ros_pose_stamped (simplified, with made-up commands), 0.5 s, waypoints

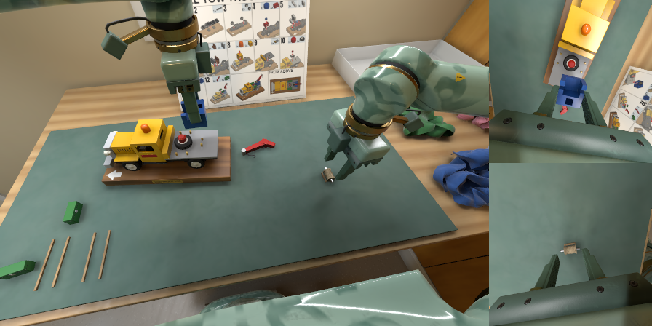R 381 -262 60, 0 0 -100, -100 -7 0, 44. L 495 31 174, 0 0 -100, 100 0 0, 43. Base. Head -10 55. Camera 165 -13 435, 57 -10 -82, -17 -98 0
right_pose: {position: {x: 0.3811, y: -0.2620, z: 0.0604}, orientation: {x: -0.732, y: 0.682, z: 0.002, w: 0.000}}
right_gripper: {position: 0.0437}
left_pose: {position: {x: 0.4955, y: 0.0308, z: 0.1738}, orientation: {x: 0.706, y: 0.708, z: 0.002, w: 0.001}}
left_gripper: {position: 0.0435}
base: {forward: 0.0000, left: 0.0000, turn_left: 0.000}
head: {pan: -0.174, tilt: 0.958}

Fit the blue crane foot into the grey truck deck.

right_pose: {position: {x: 0.3810, y: -0.2614, z: 0.0598}, orientation: {x: -0.732, y: 0.682, z: 0.003, w: 0.000}}
left_pose: {position: {x: 0.4805, y: 0.0152, z: 0.1338}, orientation: {x: 0.753, y: 0.658, z: -0.001, w: 0.002}}
left_gripper: {position: 0.0334}
base: {forward: -0.0001, left: -0.0001, turn_left: -0.001}
